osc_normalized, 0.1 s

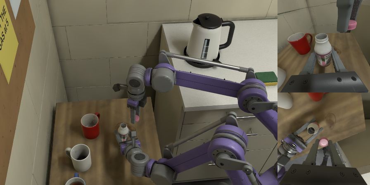R 532 117 160, 0 0 -100, 25 -97 0, 33. L 568 163 75, 80 -49 -36, -54 -84 -4, 41. Camera 22 770 1201, 41 -54 -73, -78 -63 3

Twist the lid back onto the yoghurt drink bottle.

[-0.018, 0.060, -0.024, -0.002, -0.001, 0.015, 0.33, -0.051, -0.045, -0.025, -0.022, 0.002, 0.022, 0.11]
